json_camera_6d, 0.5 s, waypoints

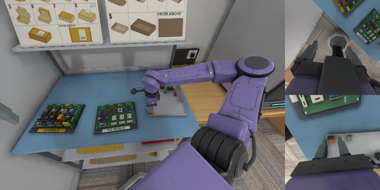R 41 74 625, -1 67 75, -13 -74 66, 36. L -397 87 274, 0 67 74, 82 -43 39, 94. Base. Head -35 48. Camera 571, 0 -67 -74
{"right": {"position": [0.041, 0.074, 0.625], "rotation": [-0.991, 0.090, -0.095, -0.131, -0.741, 0.659], "gripper": 0.036}, "left": {"position": [-0.397, 0.087, 0.274], "rotation": [-0.578, -0.605, 0.548, 0.816, -0.429, 0.387], "gripper": 0.094}, "base": [0.000, 0.000, 0.000], "head": [-0.616, 0.835]}

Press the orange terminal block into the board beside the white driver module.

{"right": {"position": [0.052, 0.079, 0.628], "rotation": [-0.991, 0.098, -0.086, -0.130, -0.739, 0.661], "gripper": 0.036}, "left": {"position": [-0.398, 0.087, 0.274], "rotation": [-0.578, -0.605, 0.547, 0.816, -0.429, 0.388], "gripper": 0.094}, "base": [0.000, 0.000, 0.000], "head": [-0.615, 0.835]}
